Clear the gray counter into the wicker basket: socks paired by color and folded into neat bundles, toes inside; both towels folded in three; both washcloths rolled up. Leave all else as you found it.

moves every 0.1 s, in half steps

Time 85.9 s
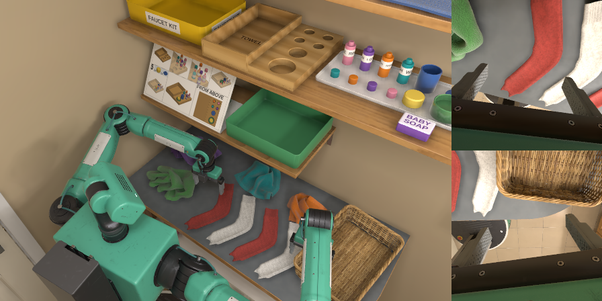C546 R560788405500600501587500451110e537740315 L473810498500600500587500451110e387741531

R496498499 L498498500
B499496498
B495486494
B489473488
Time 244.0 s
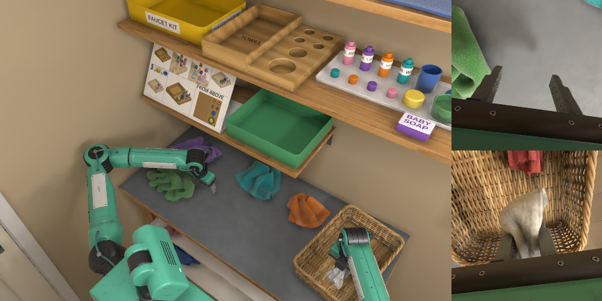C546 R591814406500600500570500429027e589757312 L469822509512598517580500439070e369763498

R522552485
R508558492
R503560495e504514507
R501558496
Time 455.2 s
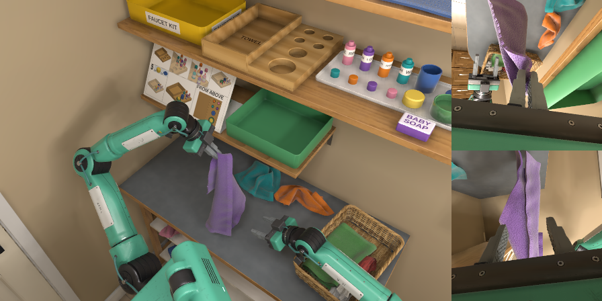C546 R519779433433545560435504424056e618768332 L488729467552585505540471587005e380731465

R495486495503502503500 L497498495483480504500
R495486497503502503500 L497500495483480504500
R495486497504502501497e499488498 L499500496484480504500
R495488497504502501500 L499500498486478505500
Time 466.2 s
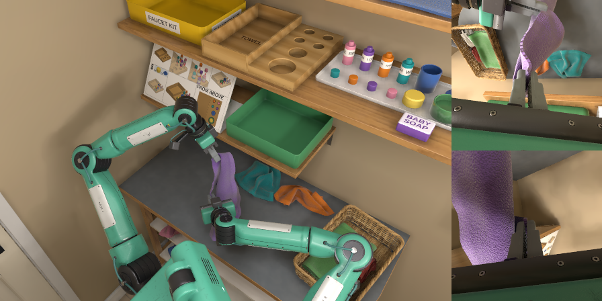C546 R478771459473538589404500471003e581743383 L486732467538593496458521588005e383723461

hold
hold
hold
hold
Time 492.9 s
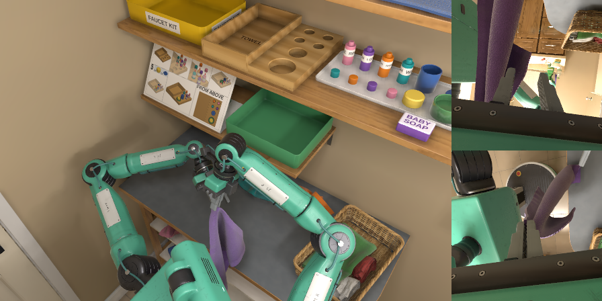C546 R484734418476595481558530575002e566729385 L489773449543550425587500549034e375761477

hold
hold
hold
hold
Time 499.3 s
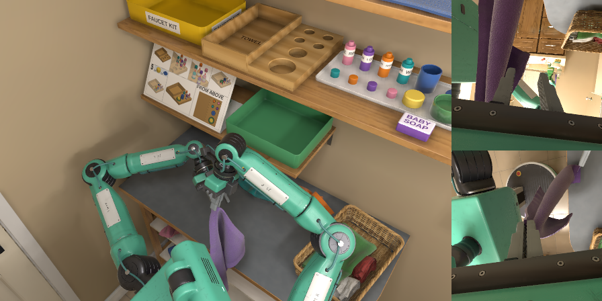C546 R484734418475595481558530575002e565729385 L489773449543550425587500549034e375761477

hold
hold
hold
hold
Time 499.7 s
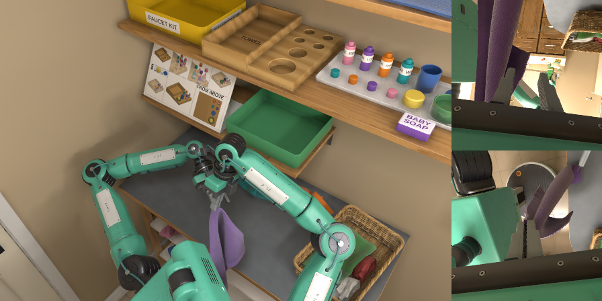C546 R484734418475595481558530575002e565729385 L489773449543550425587500549034e375761477

hold
hold
hold
hold
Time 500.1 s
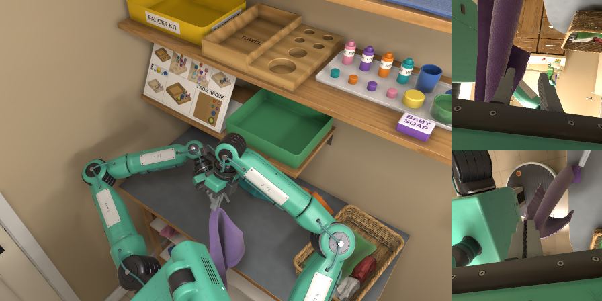C546 R484734418475595481558530575002e565729385 L489773449543550425587500549034e375761477

L509504488498506500500e513492505
L520510478494510499500e528488511
L528514470493514496500e539496518
L531516467491518496500
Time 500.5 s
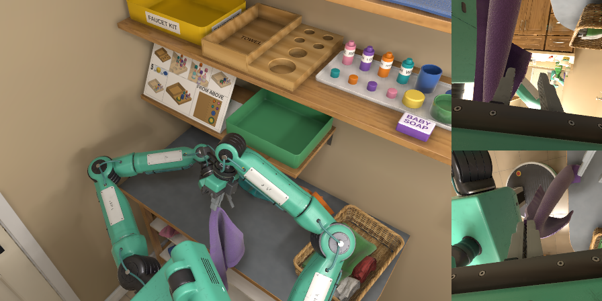C546 R484734418476595481558530575002e566729385 L493775445538547420590500543034e380760479

L529518466491518496500
L527516468491516496500
L525514465491516496500
L525516465493514496500
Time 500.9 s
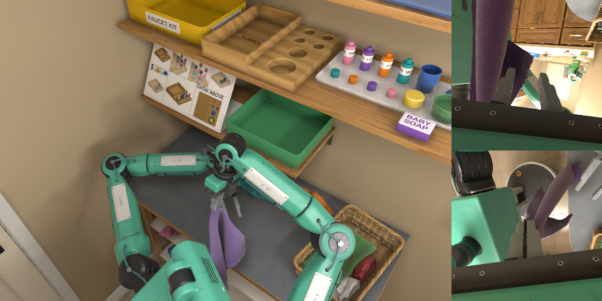C546 R484734418476595481558530575002e565729385 L500780437527539412596500529034e390761484

L520516462496508499500e536500511
L515516458e523496506
L510514459e516500504
L504512466e510502502
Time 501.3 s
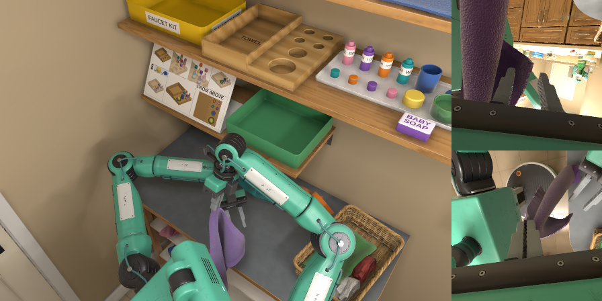C546 R484734418476595481558530575002e565729385 L503783430525538411596500527034e396761485

L501506480
hold
hold
hold
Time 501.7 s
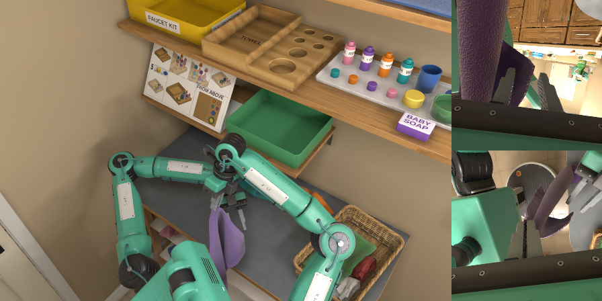C546 R484734418475595481558530575002e565729385 L503784428525538411596500527034e396761485

hold
hold
hold
hold
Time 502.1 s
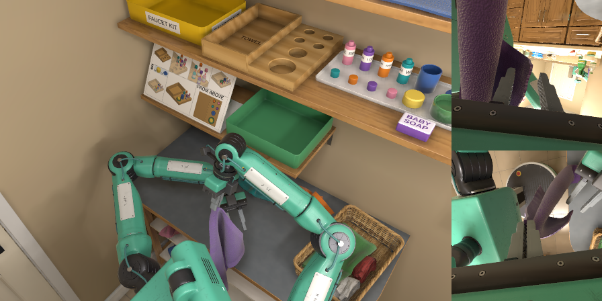C546 R484734418475595481558530575002e565729385 L503784428525538411596500527034e396761485

L507500489
L511502480
L515506475
L513506474500500500497
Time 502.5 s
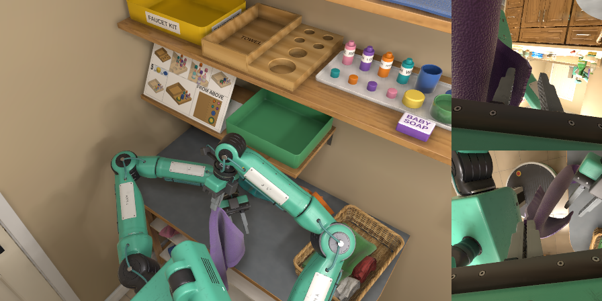C546 R484734418475595481558530575002e565729385 L505785424525538411596500527034e399761486

L511506474
L509506473
L507508473
L506508477
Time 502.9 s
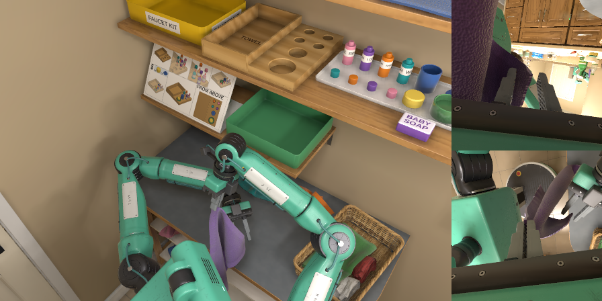C546 R484734418475595481558530575002e565729385 L507787419525537411596500527031e402761487

L504504484
hold
hold
L500494494500500500489e502492499
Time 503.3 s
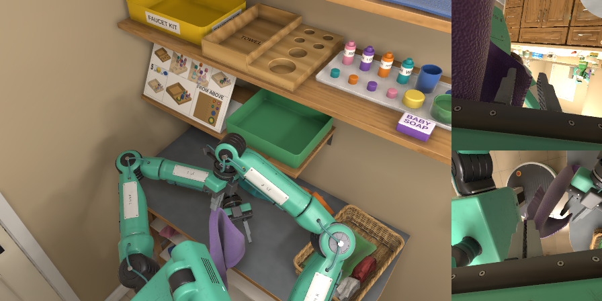C546 R484734418475595481558530575002e565729385 L507787418525537411596500527031e403761487

L500492492500500500469
hold
hold
hold
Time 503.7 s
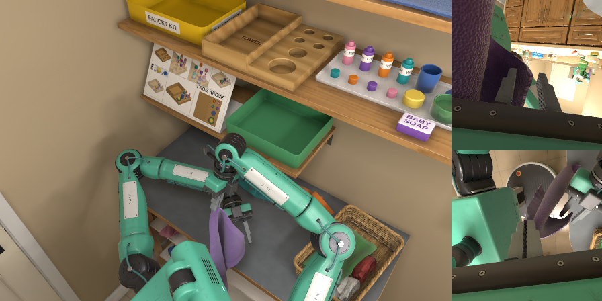C546 R484734418475595481558530575002e565729385 L507787417525537411596500527020e403760487

hold
hold
hold
hold
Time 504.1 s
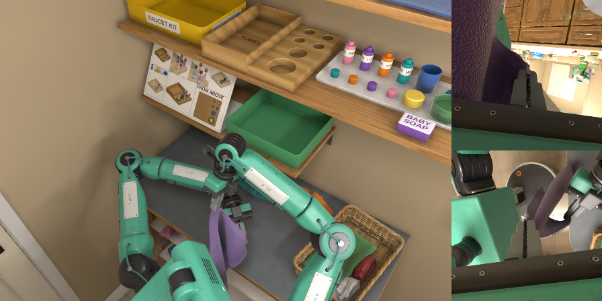C546 R484734418475595481558530575002e565729385 L507787417525537411596500527003e403760487

hold
hold
hold
hold
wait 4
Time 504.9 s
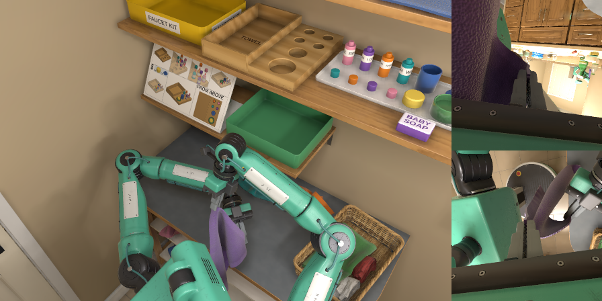C546 R484734418475595481558530575002e565729385 L507787417525537411596500527003e403760487

R502504492500504498500e506496493 L487498509504498501500
R505508489500510498500 L476498523506494501500
R507510487500514500500 L466498531508490500500
R510514486500518500500 L460498537510488500500
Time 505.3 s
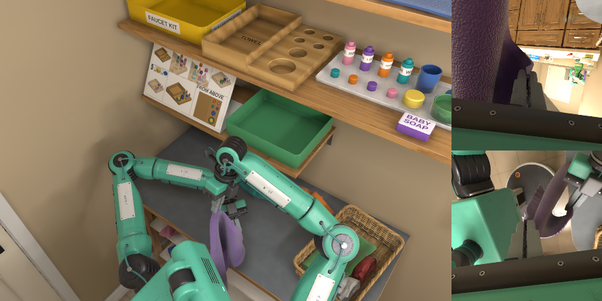C546 R485735417475595482563530571002e568728383 L503787422529541413595499531003e395760485

R512516484500522500500 L456494545512486503500
R515516483502522500500 L452490544514484503500e425502471
R517518482500524500500 L452488544514484501500e426500467
R515518481500526500500 L455486540514484503500
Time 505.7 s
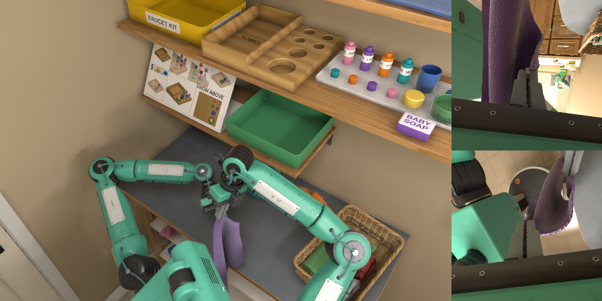C546 R488740414472595487575530559002e575729379 L492785432538549421591497542003e378761479

R516516484500526500500 L460484537514482503500
R516516484500526502500e533500469 L463482532514482503500
R516516484501526504500 L467478525515484506500
R518514484501526504500 L468472519516484508500
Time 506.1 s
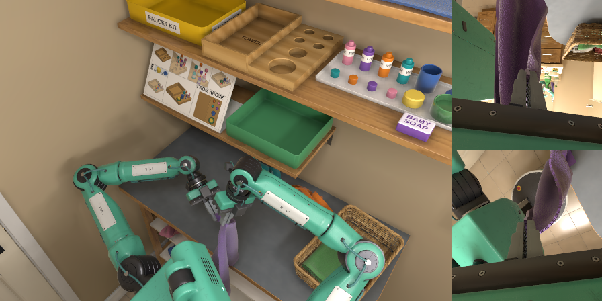C546 R491743411470595492584530545002e582729372 L484782440546556431585495552003e366763472

R520514484500528508500 L467462515516482512500
R518512484501530511500 L465452510515482514500
R520512484501530511500 L464442503517484515500
R520512484500528510500e535508457 L462436497517484515500
